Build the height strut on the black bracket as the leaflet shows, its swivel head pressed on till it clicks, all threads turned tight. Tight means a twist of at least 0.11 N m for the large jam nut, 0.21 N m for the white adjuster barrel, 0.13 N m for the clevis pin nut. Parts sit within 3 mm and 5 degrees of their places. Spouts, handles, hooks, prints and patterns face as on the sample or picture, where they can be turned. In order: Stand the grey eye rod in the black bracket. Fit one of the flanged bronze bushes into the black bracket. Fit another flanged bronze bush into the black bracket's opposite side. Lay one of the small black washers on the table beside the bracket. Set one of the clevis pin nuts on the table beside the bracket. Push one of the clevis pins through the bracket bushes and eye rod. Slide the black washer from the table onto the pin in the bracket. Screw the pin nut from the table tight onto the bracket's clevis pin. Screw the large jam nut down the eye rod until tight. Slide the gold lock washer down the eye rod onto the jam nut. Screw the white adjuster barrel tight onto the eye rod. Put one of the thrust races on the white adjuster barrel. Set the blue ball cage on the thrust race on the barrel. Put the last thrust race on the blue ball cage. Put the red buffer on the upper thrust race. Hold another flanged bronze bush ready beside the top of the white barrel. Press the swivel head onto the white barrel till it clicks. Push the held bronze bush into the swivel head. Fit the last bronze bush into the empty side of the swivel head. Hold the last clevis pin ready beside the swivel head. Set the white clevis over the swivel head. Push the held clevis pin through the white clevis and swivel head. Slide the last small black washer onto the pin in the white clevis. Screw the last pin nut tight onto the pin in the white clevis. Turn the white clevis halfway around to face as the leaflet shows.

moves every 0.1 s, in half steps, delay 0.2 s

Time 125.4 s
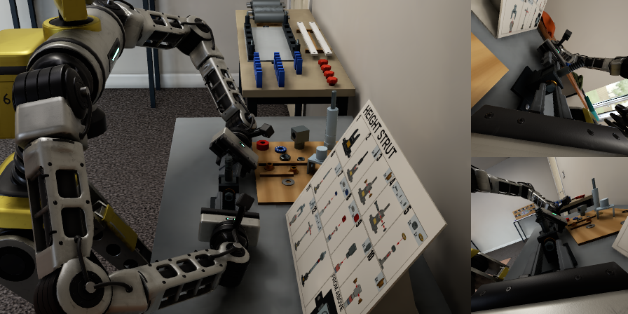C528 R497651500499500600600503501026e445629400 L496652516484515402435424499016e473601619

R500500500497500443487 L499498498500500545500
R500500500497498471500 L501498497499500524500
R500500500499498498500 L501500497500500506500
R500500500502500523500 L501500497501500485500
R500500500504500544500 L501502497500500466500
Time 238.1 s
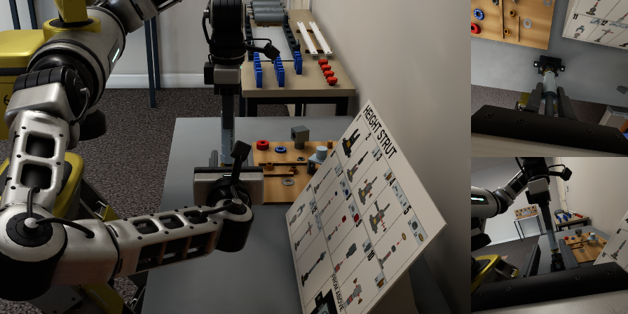C528 R497615475499500600600500501037e440597381 L497615509500600500485500401028e492546580

L501500502500616500500
L500500500502616499500
L500502500502616499500
L501502502502618499500e506518500
L501500502500618500500
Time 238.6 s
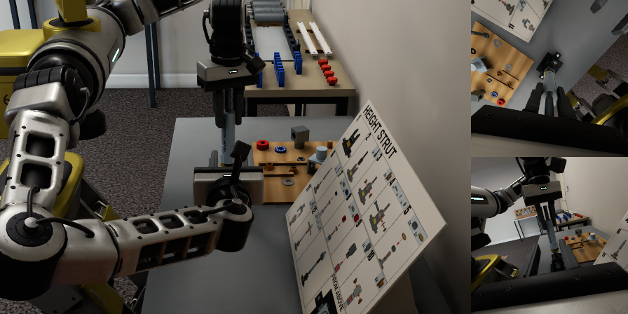C528 R497615475499500600600500501037e440597381 L497615509500600500405500470028e495553581

L501500502500616500500
L500502500500616500500
L500502500500616500500
L500502500500618500500e504516499
L500502500500618500500
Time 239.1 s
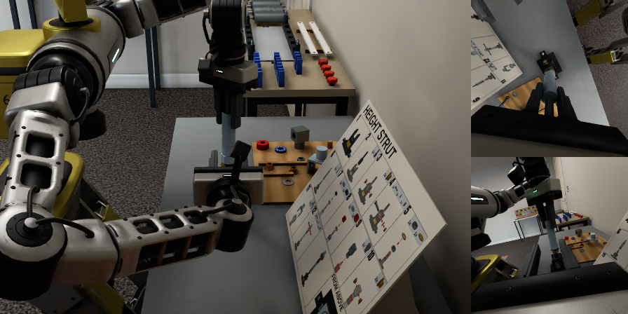C528 R497615475499500600600500501037e440597381 L497615509500600500431500572028e497560582

L500502500500616500500
L500502500500616500500
L501502502500618500500
L501502502500614500500
L500500500502594499500e502506495
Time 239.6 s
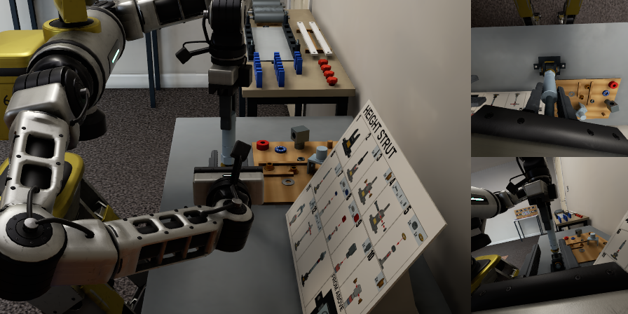C528 R497615475499500600600500501037e440597381 L497615509500600499535501594028e498565581

L500500500502570499500
L500500500502538499500
L501500502500512500500
hold
hold
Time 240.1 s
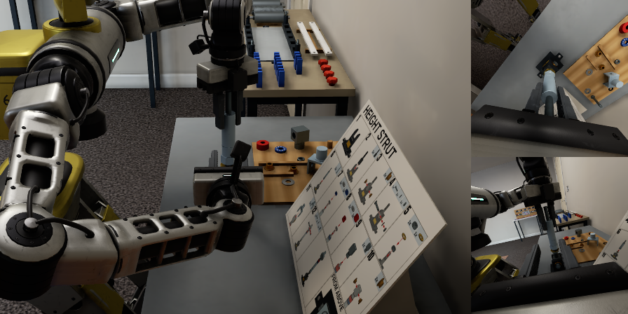C528 R497615475499500600600500501037e440597381 L497615509500600499585500553028e499568581

L500500500502490499512
L500500500502474499500
L502500499502438499500
L500500500500402500500
L500500500500386500500e496480501
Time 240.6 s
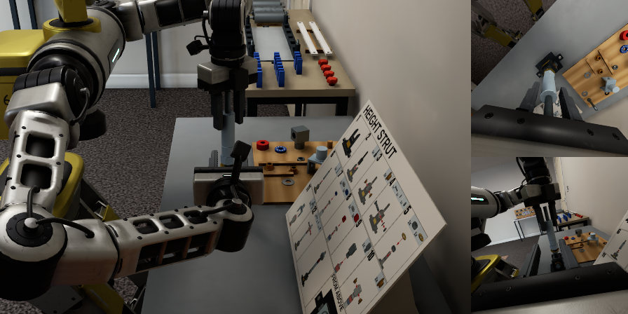C528 R497615475499500600600500501037e440597381 L497615509500600500576500566040e499568581

L500500500500384500500
L500500500500384500500
L500500500500382500500
L500500500500382500500e494478502
L499500498500384500500
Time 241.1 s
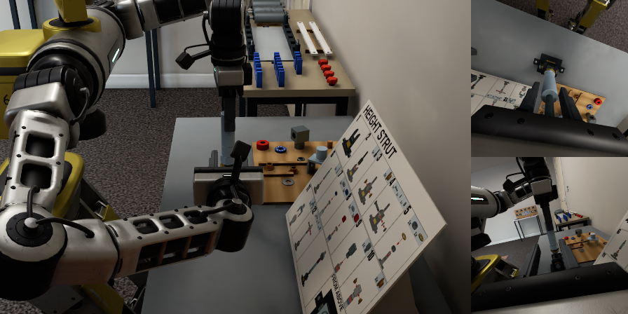C528 R497615475499500600600500501037e440597381 L497616509500600500489500599040e498564581

L500500500500384500500
L500500500500384500500
L501500502500384500500e492474501
L500500500500382500500
L500498500499382498500
